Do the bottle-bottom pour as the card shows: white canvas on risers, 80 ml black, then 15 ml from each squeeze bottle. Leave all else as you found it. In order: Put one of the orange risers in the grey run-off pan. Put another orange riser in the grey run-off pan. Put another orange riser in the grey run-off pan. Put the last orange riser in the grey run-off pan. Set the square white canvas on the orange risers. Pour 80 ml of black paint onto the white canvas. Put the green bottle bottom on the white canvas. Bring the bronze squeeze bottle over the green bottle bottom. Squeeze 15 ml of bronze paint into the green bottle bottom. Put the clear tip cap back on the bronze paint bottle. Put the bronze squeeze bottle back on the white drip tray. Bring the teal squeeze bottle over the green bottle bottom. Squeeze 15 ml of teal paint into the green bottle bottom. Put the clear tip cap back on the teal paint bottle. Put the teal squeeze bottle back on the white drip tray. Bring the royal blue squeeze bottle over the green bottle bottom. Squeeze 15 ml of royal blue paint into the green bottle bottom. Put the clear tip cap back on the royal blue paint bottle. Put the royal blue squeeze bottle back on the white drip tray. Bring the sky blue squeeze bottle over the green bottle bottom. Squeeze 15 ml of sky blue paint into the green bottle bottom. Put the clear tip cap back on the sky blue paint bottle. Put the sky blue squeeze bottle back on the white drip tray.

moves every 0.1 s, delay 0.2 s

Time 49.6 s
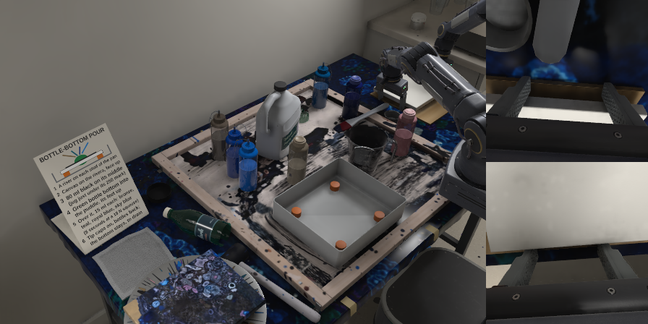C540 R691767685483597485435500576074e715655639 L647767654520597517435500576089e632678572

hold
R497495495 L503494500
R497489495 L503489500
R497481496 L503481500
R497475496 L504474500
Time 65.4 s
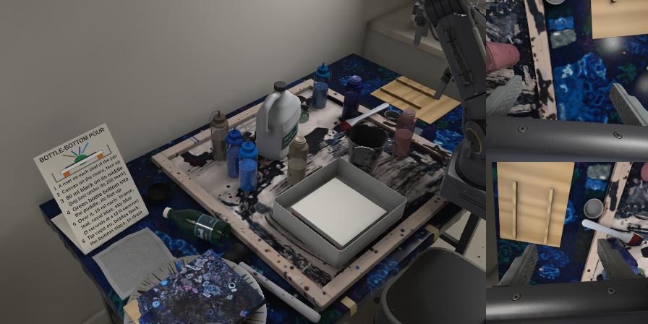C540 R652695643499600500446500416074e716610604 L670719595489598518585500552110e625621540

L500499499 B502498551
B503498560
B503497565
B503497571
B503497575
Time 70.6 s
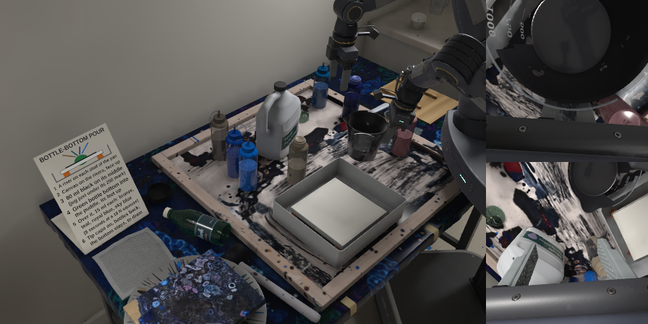C540 R572695572500600500525500403074e644610592 L613735557480598504520500598012e622630490

L501485500
hold
hold
L500498499
L500497489500497500500
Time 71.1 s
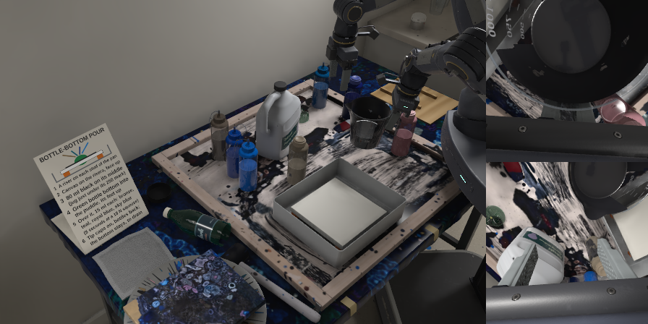C540 R572695572500600500525500403074e644610592 L613726557480598504520500598012e624627488

L499496471500493497500
L498495458501491495500
L498495454501490495500
L498495456500490495500
L498495456499490494500
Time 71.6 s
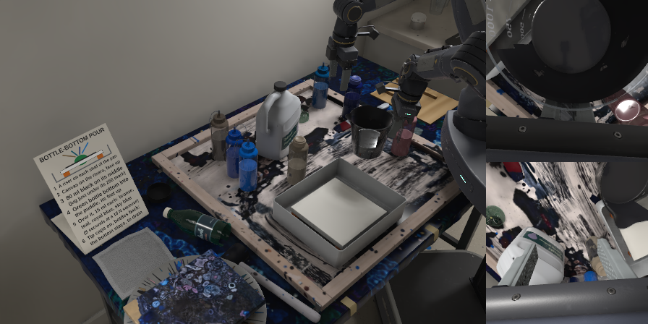C540 R572695572500600500525500403074e644610592 L612724539488599502506498600012e625624475

L498495456500490494500
L499495456500490494500
L499496456500490494500
L498499457500490495500
L499503466500493494500
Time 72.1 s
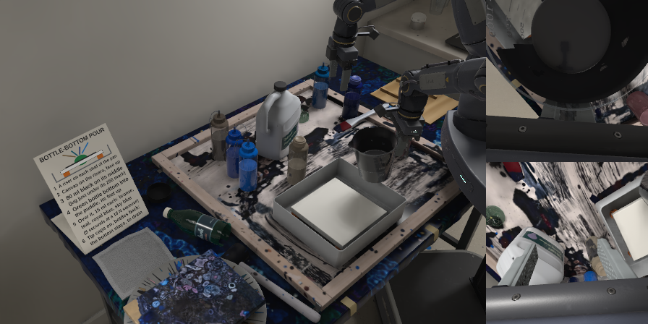C540 R572695572500600500525500403074e644610592 L611723516502600502487499599012e630621455

L500507481501496491500
L500504494502499487500
L500495499502500485500
L500489500502500485500
L500488500503500484500e485521493
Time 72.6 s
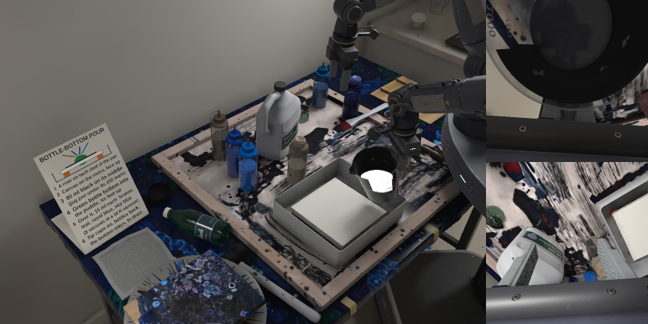C540 R572695572500600500525500403074e644610592 L610724508525597505481500598012e627627446

L498489500504500484500e484523494
L496490499504500484500e485522497
L497492499503500488500e489516500
L499495500501500494500e494508501
Le498502502
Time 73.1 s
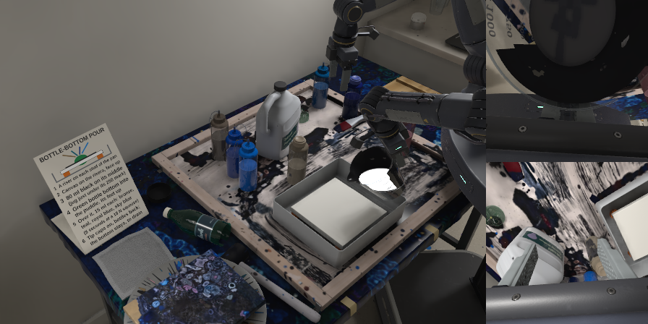C540 R572695572500600500525500403074e644610592 L609720508549586510481499598012e620637443

hold
hold
hold
L498496499501500494500
L495493498502500488500
L493493498503500487500
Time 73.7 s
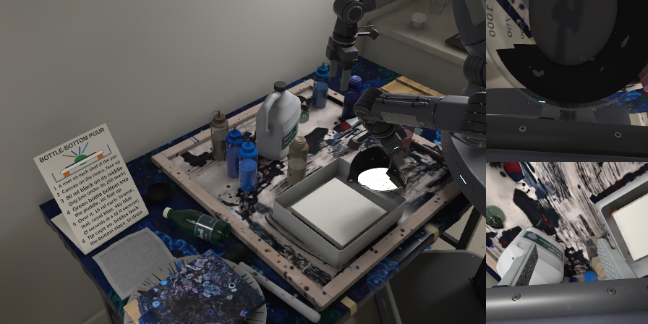C540 R572695572500600500525500403074e644610592 L609719508551585510481500598012e619639443

L495495499502500491500
L497496499501500494500
hold
L500498500500500499500
hold
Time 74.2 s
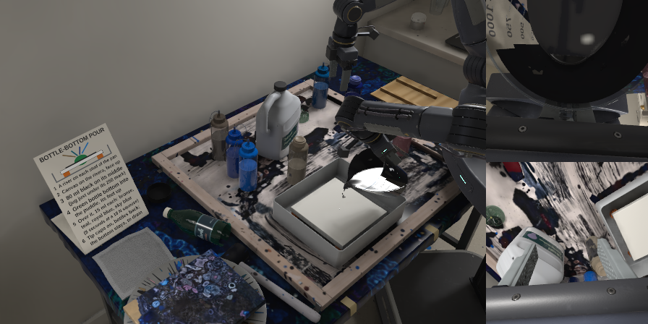C540 R572695572500600500525500403074e644610592 L606717508567574513481500598012e615646445

hold
hold
hold
hold
hold
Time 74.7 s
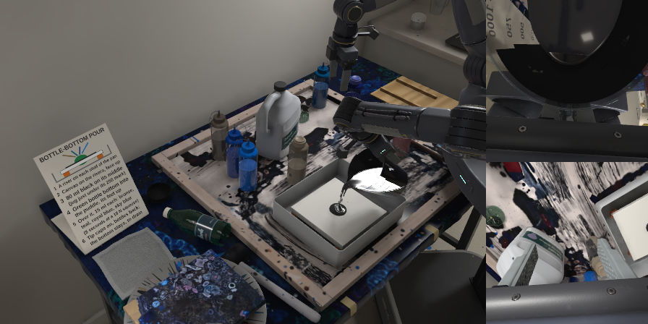C540 R572695572500600500525500403074e644610592 L605717508567573512481500598012e614646445

hold
hold
hold
hold
hold
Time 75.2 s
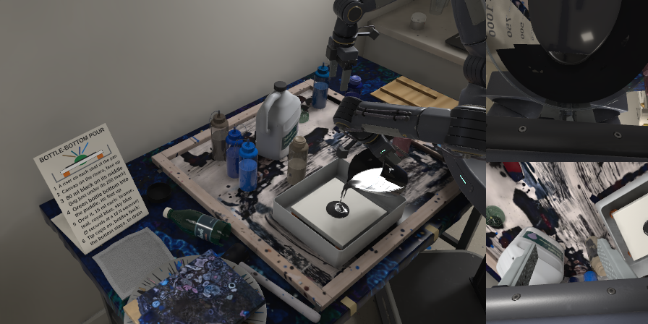C540 R572695572500600500525500403074e644610592 L605717508567573512481500598012e614646445

hold
hold
hold
hold
hold
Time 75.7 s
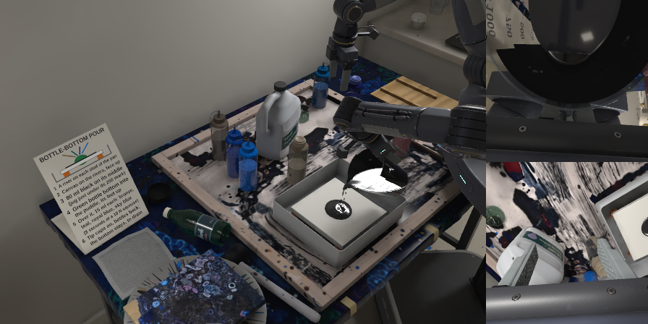C540 R572695572500600500525500403074e644610592 L605717508567573512481500598012e614646445

hold
hold
hold
hold
hold
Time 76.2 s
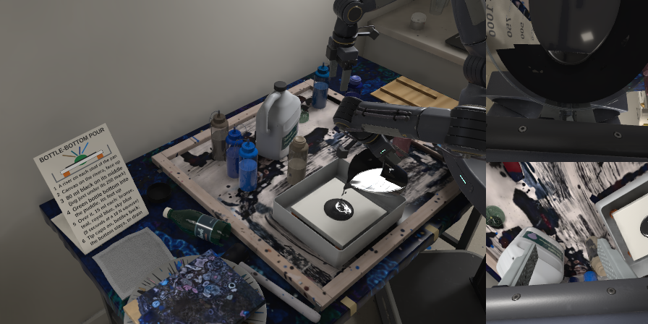C540 R572695572500600500525500403074e644610592 L605717508567573512481500598012e614646445

L500498499501500499500
L499498499501500497500
hold
L500499500
hold
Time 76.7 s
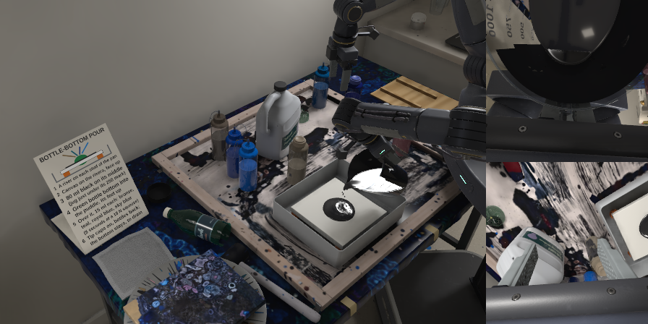C540 R572695572500600500525500403074e644610592 L605717507569571513481500598012e614647445

hold
hold
hold
hold
hold
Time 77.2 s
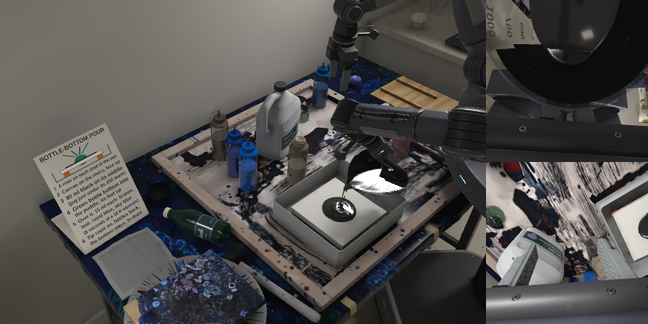C540 R572695572500600500525500403074e644610592 L605717507569571513481500598012e614647445

hold
hold
hold
hold
hold
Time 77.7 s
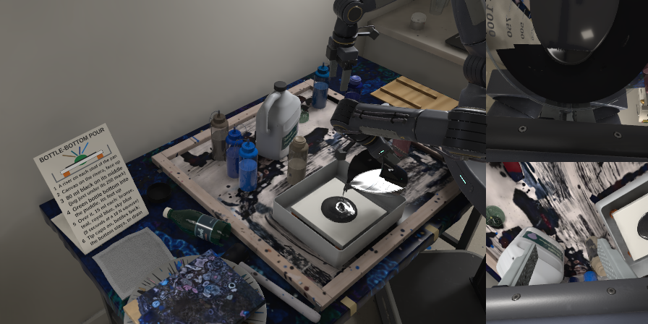C540 R572695572500600500525500403074e644610592 L605717507569571513481500598011e614647445

L502499500500500501500
L505500500499500507500
L508502501498500512500
L510504502497500515500
L509505502497500515500
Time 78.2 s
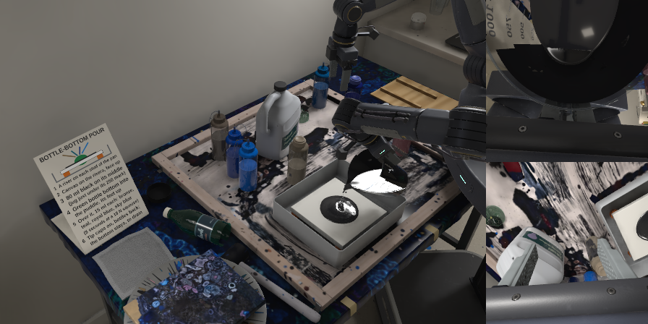C540 R572695572500600500525500403074e644610592 L606718508564576512481500598011e616643444

L507505501497500515500
L506505501497500515500
L505505501497500515500
L504505500497500514500
L502503500499500509500
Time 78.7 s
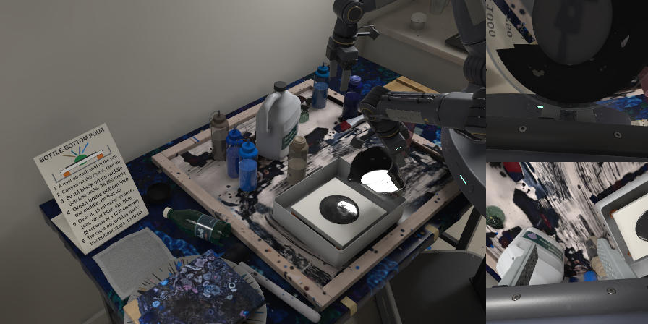C540 R572695572500600500525500403074e644610592 L610722509538592507482500598011e623632444

hold
hold
L501498499
hold
L501499500499500502500
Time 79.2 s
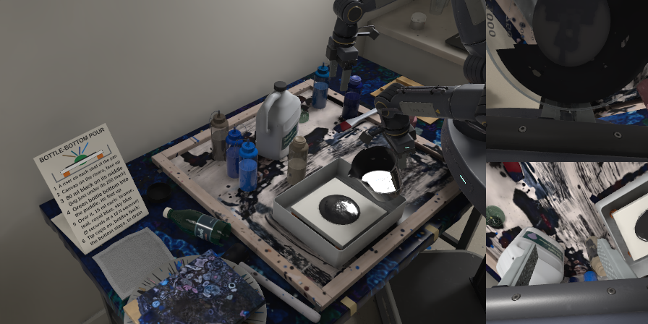C540 R572695572500600500525500403074e644610592 L610723509531595506482499598011e625630444

L500504500498500509500
L500507500497500515500
L501503500497500517500
L501497503497500516500
L502493518498504513500
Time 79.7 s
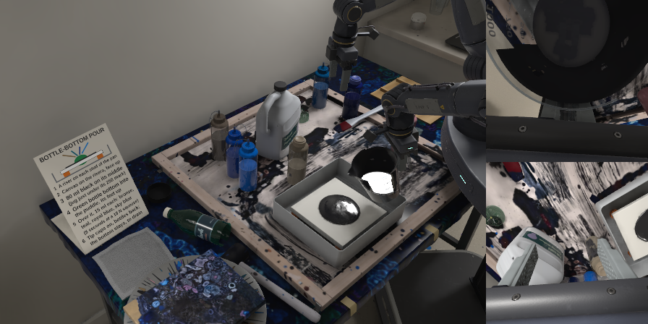C540 R572695572500600500525500403074e644610592 L610725508513599503481500598011e629625447

L503491535499508509500
L504495545500511508500
L504500548500512508500
L505502548500511508500
L505502548501511508500
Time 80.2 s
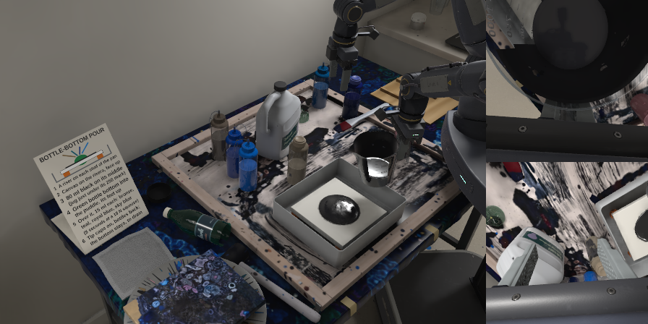C540 R572695572500600500525500403074e644610592 L611723524496600501494499600011e627622462

L505502549501511508500
L504504546500511508500
L504512538500509507500
L504522530501507506500
L502529516501504504500
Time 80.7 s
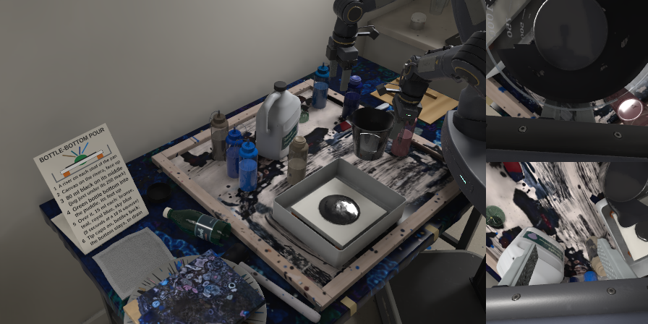C540 R572695572500600500525500403074e644610592 L614728552482598503516500599011e624626485

L501532506
L500533500
L501532499
L501525498500500501500
L501518498
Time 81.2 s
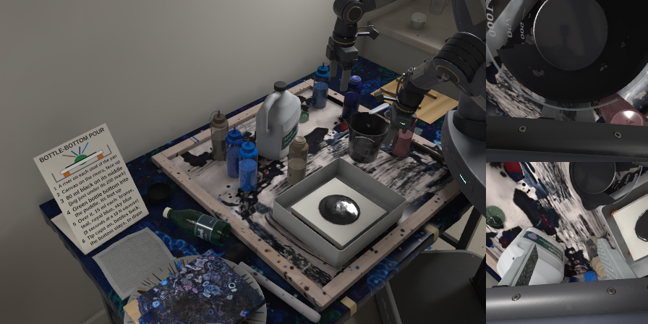C540 R572695572500600500525500403074e644610592 L614744556480598504520500598011e621635496

L500510499
L501506499e496507502
L501502499e497504500
Le499501500
hold
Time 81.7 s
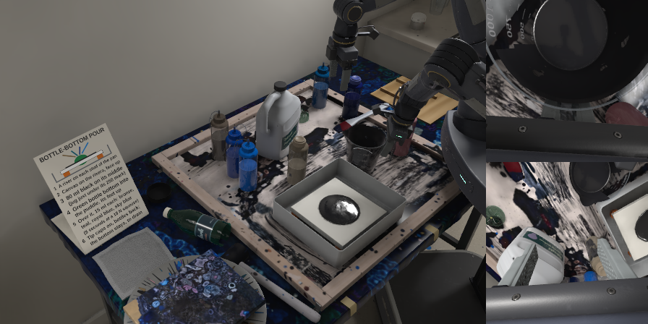C540 R572695572500600500525500403074e644610592 L614752556480598504520500598011e619639499

hold
hold
L501482499
L501465499
L500455500
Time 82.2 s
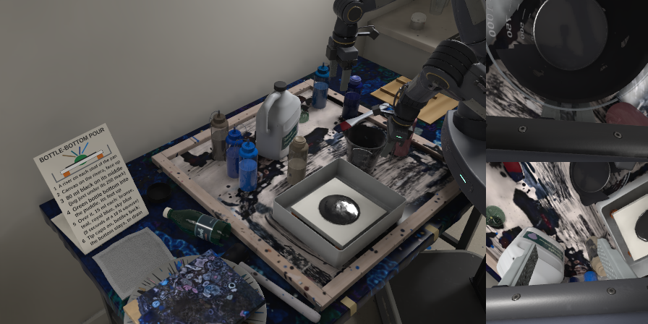C540 R572695572500600500525500403074e644610592 L614752556480598504520500598011e619638498

L501457499
L500459494501499500500
L499461485501497499500
L498473471500494497500
L498485459500491495500
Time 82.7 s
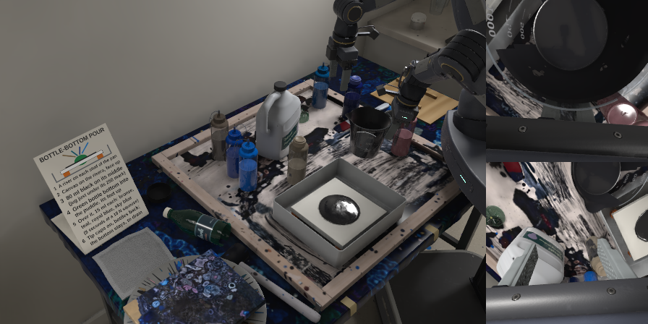C540 R572695572500600500525500403074e644610592 L614730555481598504519500598011e624626486

L497493453500489493500
L497495452500489493500
L497496453500489494500
L497495452500489494500
L497495452500489493500
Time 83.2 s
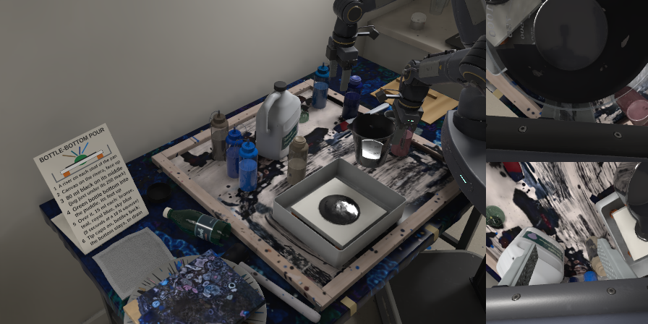C540 R572695572500600500525500403074e644610592 L612724532493600502501498600011e627622464

L497498454500489493500
L498505464500492492500
L500510479500495490500
L500504490501498487500e487519486
L500493497503499484500e486520487
